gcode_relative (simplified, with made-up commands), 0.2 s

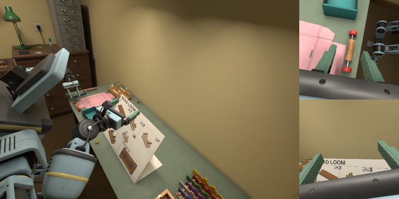R 505 -313 383, 94 35 -7, 35 -94 -3, 110. L 411 341 89, 5 -69 -72, -100 -6 0, 50. Base. Camera 247 -760 770, 55 63 -55, 80 -59 11

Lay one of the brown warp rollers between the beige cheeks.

T2 G91 G1 X-4.2 Y-11.9 Z-27.2
